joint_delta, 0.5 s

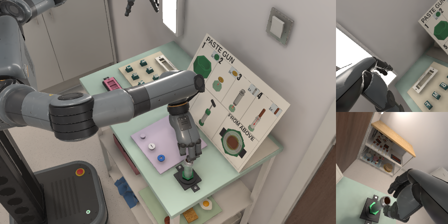R joints 112 77 -121 92 -97 89 -60, 543 -385 152, 0 -2 -100, 0 -100 2, 28, tips 17 24 123, 26 69 124, 6 69 124, -13 40 66. L joints 46 62 -21 123 57 -97 51, 570 219 268, 0 0 -100, -100 0 0, 96, tips 17 13 122, 29 -106 123, 6 -107 125, -18 -107 121. Torso joints 610. Base. Camera 287 -934 1038, 21 61 -76, 95 -32 0

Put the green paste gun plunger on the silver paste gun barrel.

R473347552462542508556495t500502501i500499500m500499500r500500501 L500500501501500500500500 B500500500
